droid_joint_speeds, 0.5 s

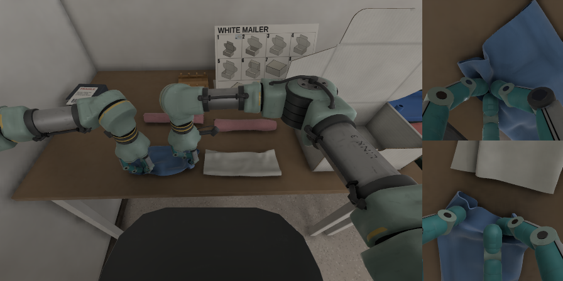R joints 85 2 -95 88 116 -102 -42, 452 79 22, 0 0 -100, -94 34 0, 27, tips 0 -41 147, 10 6 147, 9 -5 129. L joints 80 49 -91 120 -132 103 39, 422 222 18, 0 0 -100, 100 0 0, 6, tips 0 6 145, 10 -8 147, -10 -8 147. Torso joints 303. Base. Head 0 50. Camera 103 2 533, 64 0 -77, 0 -100 0

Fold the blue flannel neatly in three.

[-0.02, 0.00, -0.01, -0.01, -0.03, 0.01, -0.01, 0.82, 0.000, 0.000, 0.000, 0.000, 0.000, 0.000, 0.000, 0.000, 0.000, 0.01, 0.00, 0.00, -0.01, 0.01, 0.00, -0.01, 1.00, 0.000, 0.000, 0.000, 0.000, 0.000, 0.000, 0.000, 0.000, 0.000, 0.000, 0.000, 0.000, 0.000, 0.00, 0.00]
